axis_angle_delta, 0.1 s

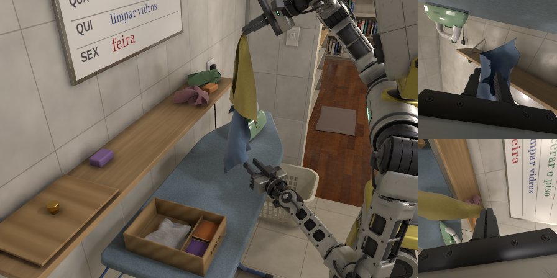R 472 -59 1429, 84 -8 -53, 53 -1 85, 1. L 434 -24 990, 74 -67 7, 67 74 0, 28. Base. Camera 236 941 1653, 30 -81 -50, -94 -33 -2

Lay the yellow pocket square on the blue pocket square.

right position: 0.0 0.0 0.0; gripper: 0.0
left position: 1.1 -1.0 0.1; rotation: -0.56 -0.76 0.34 1.2
